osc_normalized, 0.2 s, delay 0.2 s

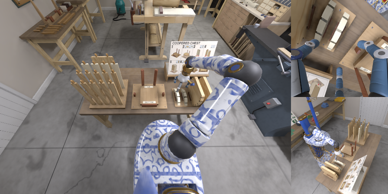R 536 -144 142, -1 0 -100, -2 100 0, 101, tips 0 -62 147, 49 28 147, -49 28 147. Base. Head 0 58. Camera 9 151 808, 53 0 -85, 0 -100 0

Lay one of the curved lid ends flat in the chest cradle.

[0.000, 0.000, -0.137, 0.000, 0.000, 0.000, -0.13, 0.000, 0.029, 0.000, 0.004, 0.006, 0.000, -0.004, 0.006, 0.000, 0.000, 0.000, 0.000, 0.000, 0.000]
